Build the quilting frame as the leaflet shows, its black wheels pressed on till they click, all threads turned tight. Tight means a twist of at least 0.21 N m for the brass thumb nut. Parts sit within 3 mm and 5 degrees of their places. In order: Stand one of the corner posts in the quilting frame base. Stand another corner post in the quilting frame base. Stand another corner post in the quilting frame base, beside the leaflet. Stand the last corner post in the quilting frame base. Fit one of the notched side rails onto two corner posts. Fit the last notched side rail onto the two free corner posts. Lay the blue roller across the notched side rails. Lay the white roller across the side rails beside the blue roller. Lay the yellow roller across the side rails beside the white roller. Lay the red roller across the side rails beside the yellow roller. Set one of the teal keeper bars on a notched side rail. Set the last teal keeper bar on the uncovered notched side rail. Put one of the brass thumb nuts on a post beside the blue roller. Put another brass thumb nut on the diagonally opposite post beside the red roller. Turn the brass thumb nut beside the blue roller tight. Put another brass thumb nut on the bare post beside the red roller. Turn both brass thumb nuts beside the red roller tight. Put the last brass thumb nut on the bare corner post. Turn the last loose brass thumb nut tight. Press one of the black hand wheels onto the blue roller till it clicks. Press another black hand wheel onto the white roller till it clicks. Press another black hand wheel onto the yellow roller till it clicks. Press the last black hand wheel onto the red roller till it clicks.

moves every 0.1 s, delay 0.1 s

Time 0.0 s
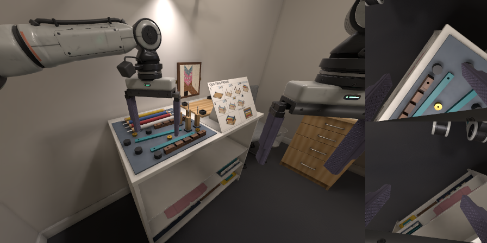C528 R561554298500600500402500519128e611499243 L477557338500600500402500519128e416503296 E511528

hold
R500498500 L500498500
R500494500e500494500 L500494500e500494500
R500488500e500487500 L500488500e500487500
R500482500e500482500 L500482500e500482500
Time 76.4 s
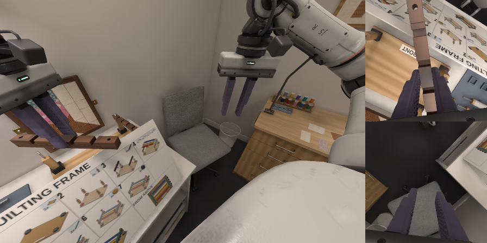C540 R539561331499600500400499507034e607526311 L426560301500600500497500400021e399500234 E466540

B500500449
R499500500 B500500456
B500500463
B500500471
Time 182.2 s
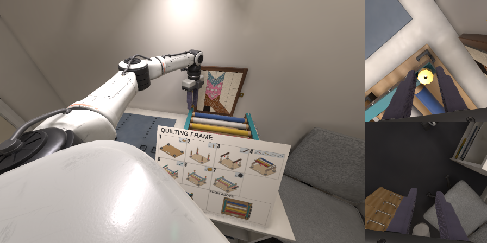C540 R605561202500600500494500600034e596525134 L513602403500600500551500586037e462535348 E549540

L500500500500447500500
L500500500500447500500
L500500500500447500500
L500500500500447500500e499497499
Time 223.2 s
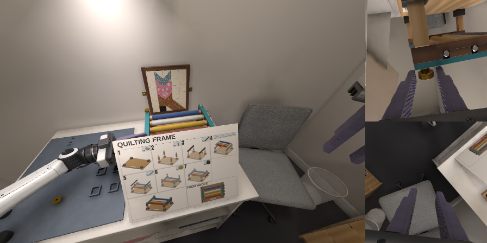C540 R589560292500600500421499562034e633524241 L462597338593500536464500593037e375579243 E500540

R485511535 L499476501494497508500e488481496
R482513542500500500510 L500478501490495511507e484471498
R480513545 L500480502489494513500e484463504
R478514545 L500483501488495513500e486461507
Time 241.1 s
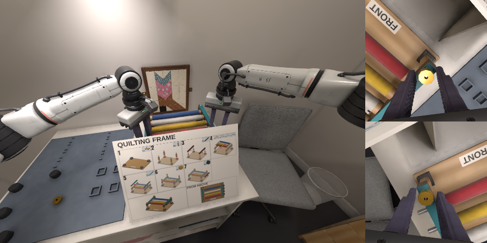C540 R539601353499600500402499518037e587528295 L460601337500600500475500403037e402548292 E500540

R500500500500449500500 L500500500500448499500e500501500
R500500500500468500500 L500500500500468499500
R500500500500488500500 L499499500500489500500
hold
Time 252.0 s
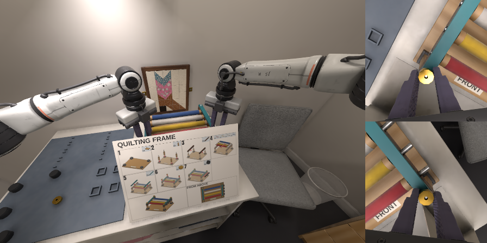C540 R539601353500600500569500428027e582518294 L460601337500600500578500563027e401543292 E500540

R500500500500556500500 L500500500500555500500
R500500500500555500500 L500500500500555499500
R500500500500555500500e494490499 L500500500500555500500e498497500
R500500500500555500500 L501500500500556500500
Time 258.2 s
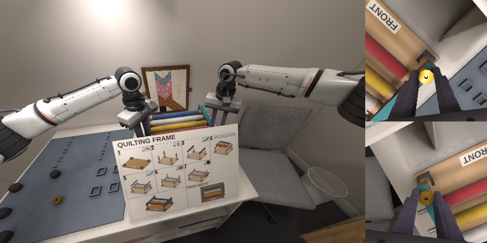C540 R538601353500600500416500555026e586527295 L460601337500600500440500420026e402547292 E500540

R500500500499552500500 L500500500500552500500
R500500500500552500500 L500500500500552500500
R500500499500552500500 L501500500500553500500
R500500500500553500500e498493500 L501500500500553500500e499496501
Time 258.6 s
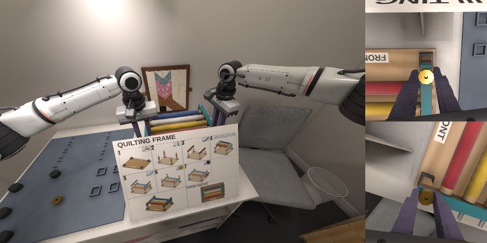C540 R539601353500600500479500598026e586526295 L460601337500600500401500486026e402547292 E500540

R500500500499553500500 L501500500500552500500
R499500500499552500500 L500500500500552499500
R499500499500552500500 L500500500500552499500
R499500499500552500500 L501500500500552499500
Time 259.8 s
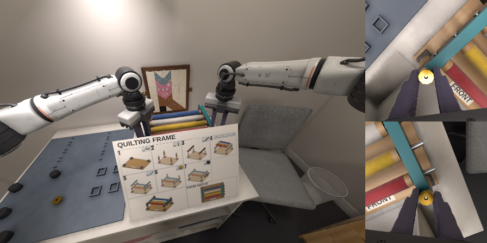C540 R539602353500600500584500446026e584519294 L460602337500600500560500580026e401544292 E500540

R500500500500553500500 L500500499500553499500
R500500500500554500500e495492499 L500500499500554499500
R500500501500554500500 L500500500501554500500e499495500
R500500501500554500500 L500500500501553500500
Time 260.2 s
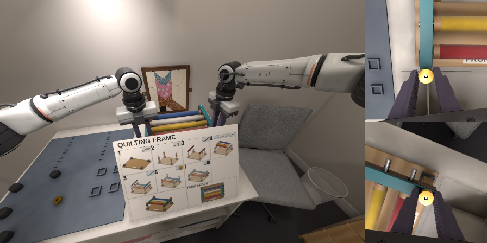C540 R538602353500600500522500402027e582516294 L460602337500600500599500515027e401543292 E500540

R501500500500550500500 L500500500500550500500
R500500500500532500500 L500500500500532500500
R500500500 L501500500500512500500
L501500500
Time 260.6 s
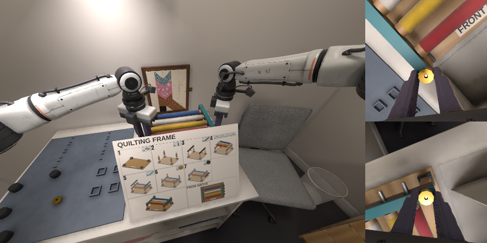C540 R538601353500600500466500406027e581514294 L460601337500600500592500461027e401543291 E500540

hold
R500500500500502500511 L501500500500502500511
hold
hold
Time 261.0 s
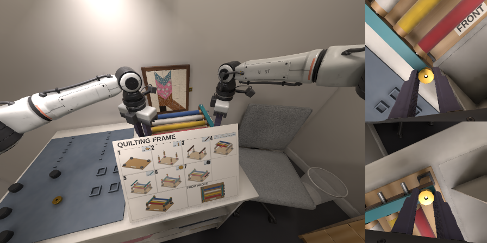C540 R538601353500600500466500406026e581514294 L460601337500600500592500460035e401543292 E500540

hold
hold
hold
R500498500 L499498500
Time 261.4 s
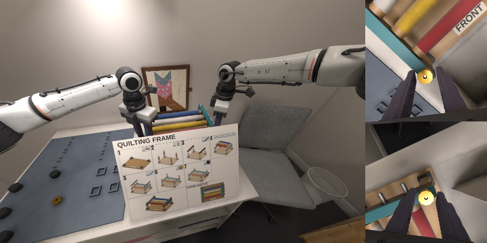C540 R538601353500600500465500406037e581514294 L461601337500600500591500459037e401543292 E500540

R500488500 L499488500
R500478500 L500478500
R500476500 L500477500
R500481500 L500481500
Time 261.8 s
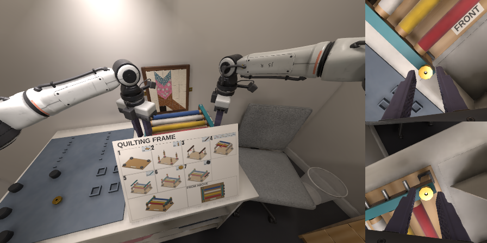C540 R538594353500600500465500406037e581511293 L460594337500600501591500459037e401540292 E500540

R500490500 L500490500
hold
hold
hold
L500499500 B500500505
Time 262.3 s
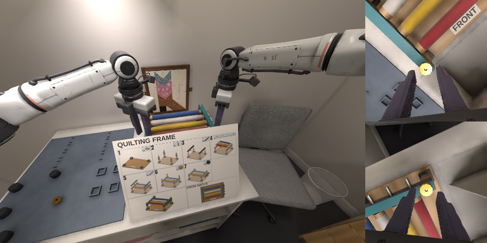C540 R538591353500600500465500406037e581510292 L460592337500600500591500459037e402539292 E500540

B500500514
R500500500 B500500524
R499500500 L499501500 B500500533
R499500500500499500500 L499501500 B500500542
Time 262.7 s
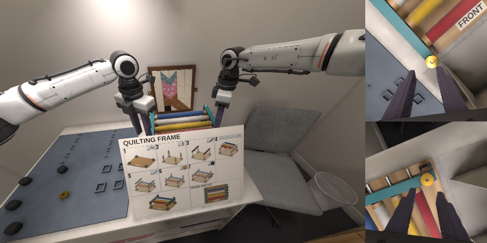C540 R538591353500600500465500406037e581510292 L460591337500600500591500459037e402539292 E500540

L499500500 B500500550
B500500558
R499500500 L499500500 B500500564
B500500570
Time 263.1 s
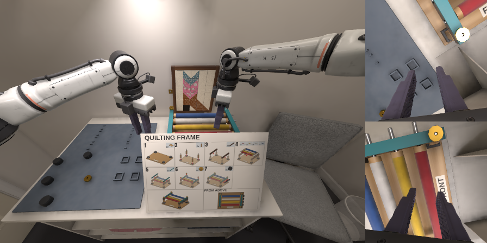C540 R538591353500600500466500406037e580510292 L460591337500600500591500459037e401539292 E500540

R499499500 L499500499500499500500 B500500574
B500500577
B500500579
B500500581
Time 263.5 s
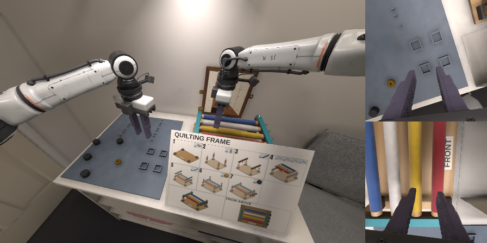C540 R538591353500600500466500406037e580510292 L460591337500600500591500460037e401539292 E500540

B500500580
B500500578
R500500500 B500500575
B500500572
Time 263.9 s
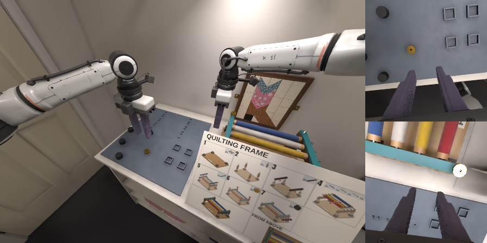C540 R538591353500600500465500406037e580510292 L460591337500600500591500460037e401539292 E500540

B500500567
B500500560
L501500500 B500500553
R501500500 B500500545
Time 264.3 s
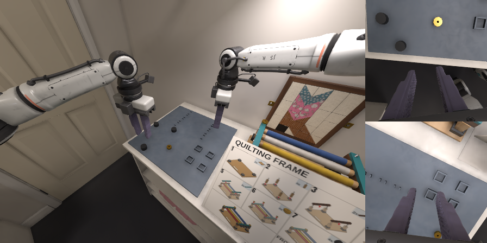C540 R538591353500600500465500406037e580510292 L460591337500600500591500459037e401539292 E500540

B500500537
R501500500 B500500527
L501500500 B500500518
R502500500 L502500501500501500500
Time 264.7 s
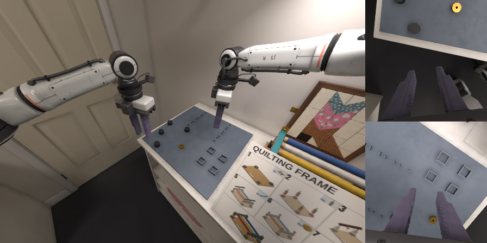C540 R538591353500600500466500406037e580510292 L460591337500600500591500460037e401539292 E500540

hold
hold
hold
hold
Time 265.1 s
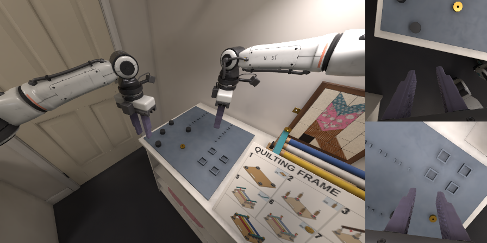C540 R538591353500600500465500406037e581510292 L460592337500600500591500459037e402539292 E500540

R500500500 E495500
E474500
E442500
E409500
E386500
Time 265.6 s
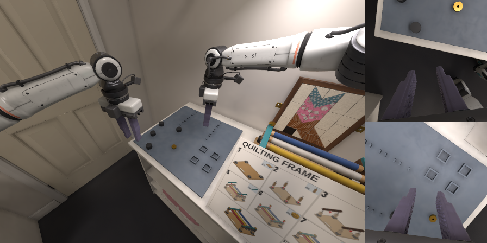C540 R513591358500600500485500401037e567510307 L440592327500600500597500477037e391539272 E489540

E379500
E390500
E418500
hold
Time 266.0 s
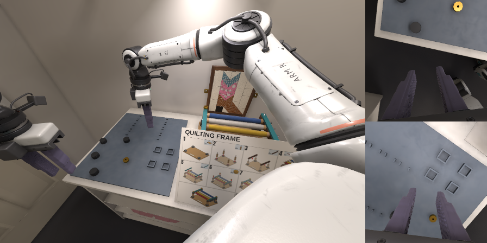C540 R452591350500600500532500405037e523510329 L401591289500600500597500525037e383539217 E461540

hold
hold
hold
hold
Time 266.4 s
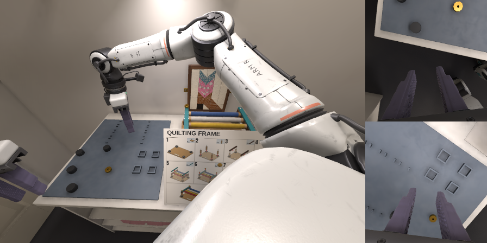C540 R443591347500600500539500408037e516510331 L397591282500600500595500532037e384539209 E457540

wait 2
R489508491500497500500 L499500485500498500500
R478517481500493500500 L497500469500496500500
R470524473500491500500 L495500457500494500500
R466527471500490500507 L495499451500493499500
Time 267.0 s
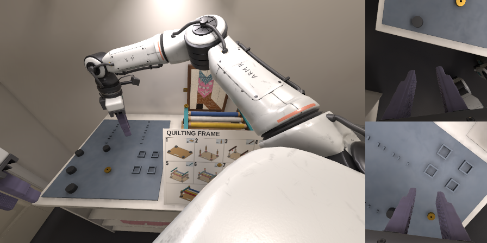C540 R437596341500600500545500411037e508514328 L396591273499600501593500536037e382540198 E457540

R465529470500489500500 L496499449500492499500
R465530470501489500500 L495499449499492500500
R467532472501490501500 L495499448499493500500
R470533475500490501500 L496499448499493499500
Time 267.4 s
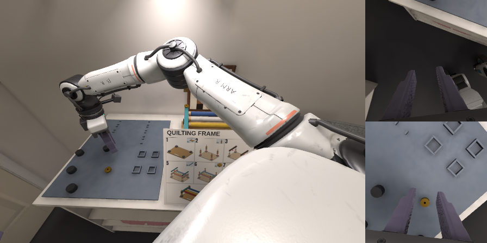C540 R422609328501600500558500419044e492525320 L394591251499600501589500546037e381540175 E457540

R478530482500493501500 L496500449499492499500
R487524489500496501500 L495499449499492499500
R494513496500498501500 L496499450499493500500
L497499452499493500500
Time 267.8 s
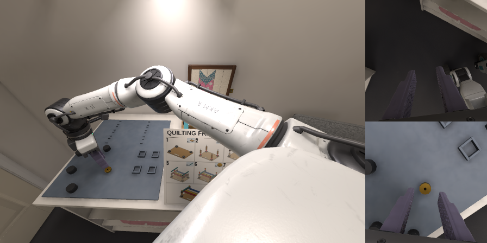C540 R414621321500600500566500425044e486533314 L392591229500600501583499556037e387540152 E457540

L497500461499494500500
L497500473499496499500
L498500487
hold
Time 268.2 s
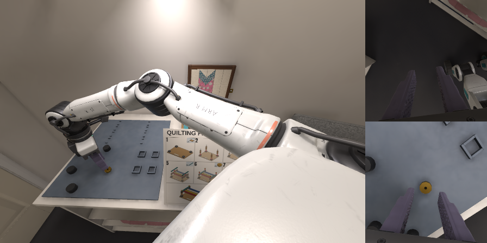C540 R414621321500600500566500425044e486533314 L391590214500600501578499562037e394539140 E457540

L500500500
hold
R500502500
R500510500
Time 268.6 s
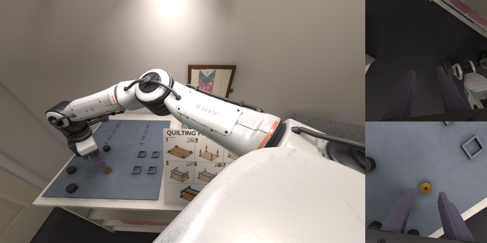C540 R414621321499600500566500425044e486533314 L391591213500600500578500562037e394539140 E457540

R500520499
R500525500
R500524501
R500521500
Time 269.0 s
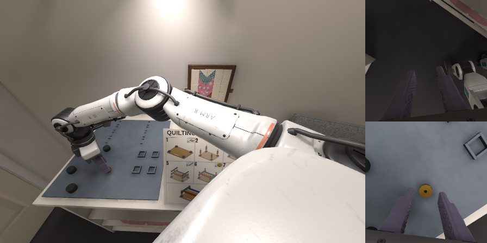C540 R414629321500600500566500425044e485540313 L391590213500600500578500562037e394539140 E457540

R500517499500500500460
R500510500500500500460
R500504500500500500460
hold
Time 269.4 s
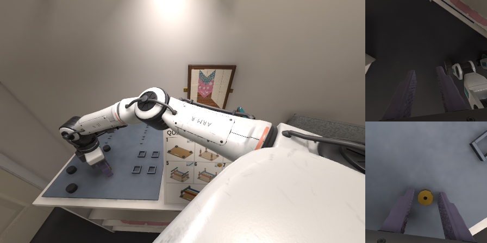C540 R414636321500600500566500425044e484543311 L391590213500600500578500562037e394539140 E457540

R500500500500500500460
R500500500500500500473
hold
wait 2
R502483501
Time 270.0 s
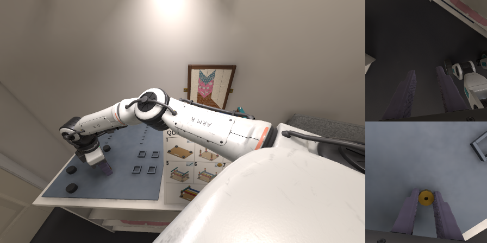C540 R414636321500600500566500425026e484543311 L391590213500600500578500562037e394539140 E457540

R505466503500499500500
R515457507500497500500
R526457511500496499500
R535461516500495499500
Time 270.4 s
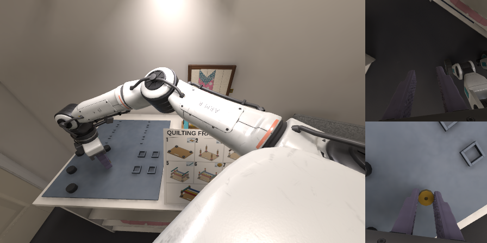C540 R420619324499600501569501427026e492529320 L391591213500600500578500562037e394539140 E457540

R541467518499494499500
R545473520499494499500e543471524
R547477522499494499500e545475521
R549481522500493499500
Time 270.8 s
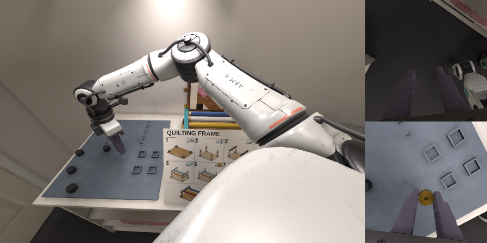C540 R438607333499600500575501434026e510516330 L391591213500600500578500562037e394539140 E457540

R550483523500493499500
R550485523500493499500
R550487523499493499500
R550489523500493499500
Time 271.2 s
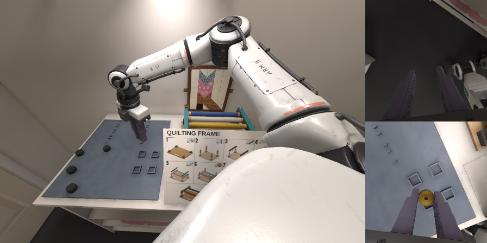C540 R460600343499600500581501442026e532511337 L391591213500600500578500562037e394539140 E457540

R550490523500493499500
R550490523500494499500e551509505
R550491524500494499500
R550492524500493500500
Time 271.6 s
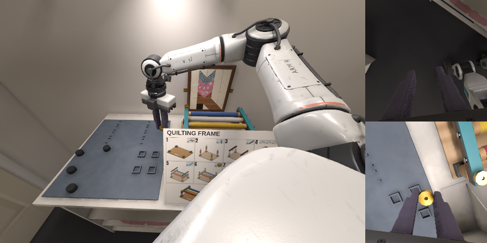C540 R482595353499600500587501450026e555514339 L391590213500600500578500562037e394539140 E457540

R550493523500493499500e547517497
R551494523500494499500
R551494524500494499500
R550494523500493499500
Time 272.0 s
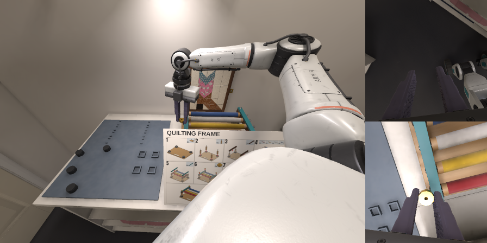C540 R504593363499600500591500459026e575521336 L391591213500600500578500562037e394539140 E457540

R550494523500493499500
R550494524500493500500
R550494524500494500500
R551495524501494499500
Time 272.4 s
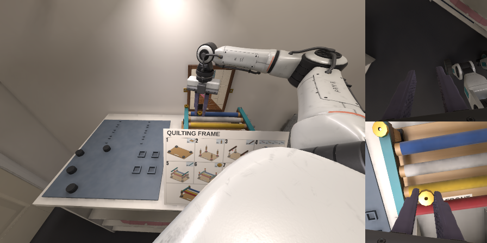C540 R526590373499600499595501469026e588528331 L391591213500600500578500562037e394539140 E457540

R550495523501493499500
R550495523500493499500
R551495524500493499500
R551496524501493499500
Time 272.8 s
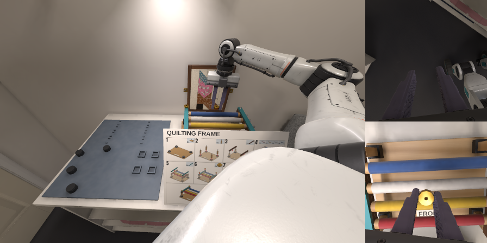C540 R548588383499600499598501479026e595534326 L391591213500600500578500562037e394539140 E457540

R550497523501493499500
R550499524500493499500
R550502524500494499500
R549508524501494499500
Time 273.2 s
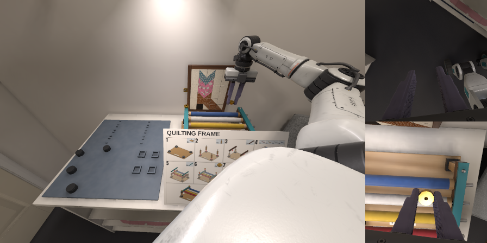C540 R571588393499600499599500489026e597535325 L391591213500600500578500562037e394539140 E457540

R545514522501493499500
R531518516501495499500
R517520510501497499500
R507513505
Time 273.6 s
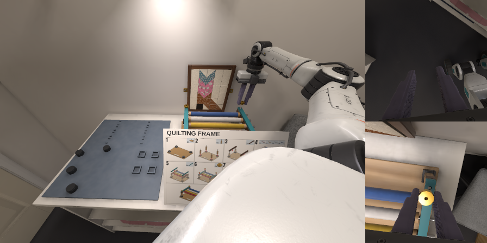C540 R585595400500600499600500496026e596535326 L391591213500600500578500562037e394539140 E457540

hold
hold
hold
R499504500
R499509500
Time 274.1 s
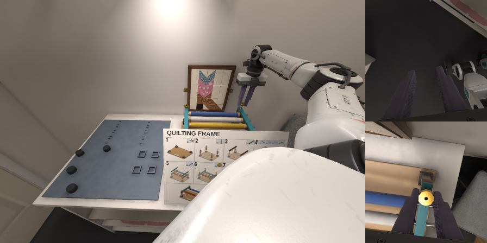C540 R585597400500600500600500496026e596535326 L391591213500600500578500562037e394539140 E457540

R499511500
R499510500
hold
hold
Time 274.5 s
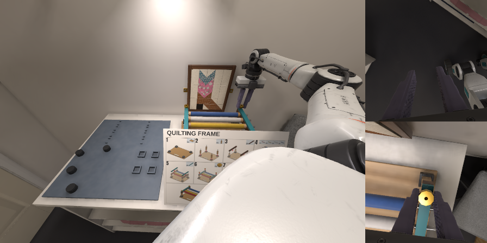C540 R585601400500600500600500496026e596536326 L391591213500600500578500562037e394539140 E457540

hold
R500500500500500500511
hold
hold
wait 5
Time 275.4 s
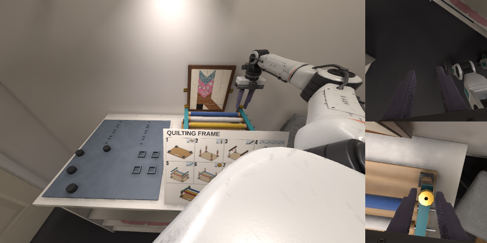C540 R585601400500600500600500496037e596536326 L391591213500600500578500562037e394539140 E457540

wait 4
R501500500
hold
hold
hold
R500500500500479500500
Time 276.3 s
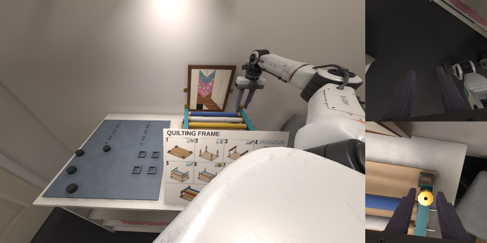C540 R585601400500600500600500496037e596536326 L391591213500600500578500562037e394539140 E457540

R500500500500458500500
R500501500500450500500
R500500500500450501500
R500500500500450501500
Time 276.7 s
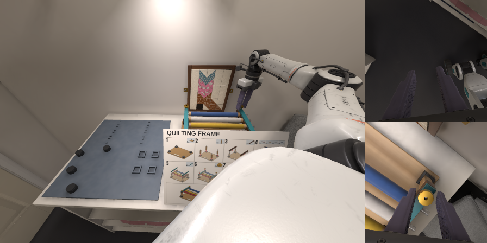C540 R585601400500600500580500560037e596536326 L391591213500600500578500562037e394539140 E457540

R500500500500453500500
R500500500500471500500
R500500500500490500500
hold
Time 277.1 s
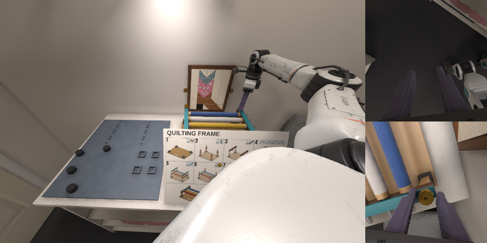C540 R585601400500600500546500589037e596537326 L391591213500600500578500562037e394539140 E457540

R500500500500500500463
hold
hold
hold
hold
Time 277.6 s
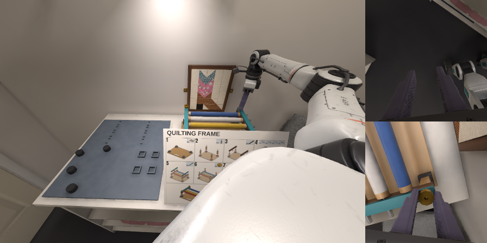C540 R585601400500600500546500589027e596537326 L391591213500600500578500562037e394539140 E457540

hold
R500500500500504500500
R500500500500521500500
R500501500500539500500
R500501500500548500500
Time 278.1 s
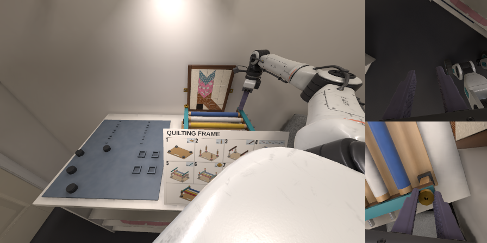C540 R585601400500600500564500577027e596537326 L391591213500600500578500562037e394539140 E457540

R500501500500550500500
R500501500500551500500
R500501500500551500500
R500501500500550500500
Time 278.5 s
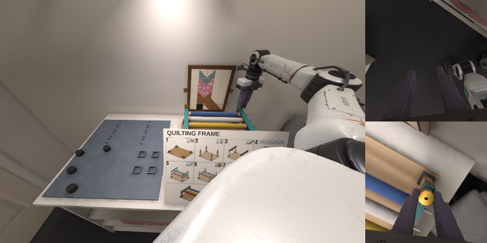C540 R585601400500600500599500513027e596537326 L391591213500600500578500562037e394539140 E457540

R501501501500550500500
R501501501500550500500
R500501500500551500500
R500502500500551500500e500496500 Le500501500
